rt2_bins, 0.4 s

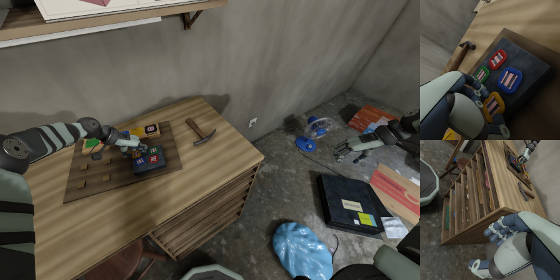R 416 -540 90, -4 -2 -100, 31 95 -3, 42, tips 13 12 104, 18 66 105, 3 66 105, -11 67 102. L 594 225 27, 1 1 -100, -25 97 1, 18, tips 14 -18 90, 14 -60 91, 5 -37 57, -8 -34 51. Base. Head -8 48. Camera 132 -13 590, 66 -9 -74, -14 -99 0

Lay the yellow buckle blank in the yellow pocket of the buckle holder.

0 128 128 128 128 128 128 123 128 128 128 128 128 128 128 128 128 128 128 128 129 128 140 128 128 128 246 128 126 127 129 131 127 128 128 126 128 127 127 128 128 128 128 128
